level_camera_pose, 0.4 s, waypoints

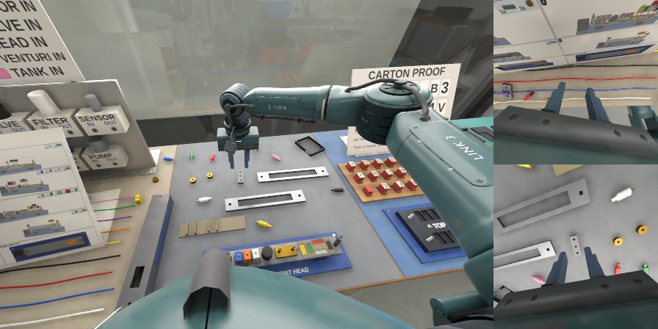R -23 423 427, 1 100 -1, -100 1 -7, 33. L -542 394 126, 0 100 -1, 99 0 -12, 39. Base. Head -8 45. Camera 1300, 0 71 71, 100 0 0
R494606357501600499400501493033 L364599281500600499599500488039 B500500500 E500500

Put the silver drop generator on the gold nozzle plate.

R494610358501600500400501493033 L337602271501600499599499488039
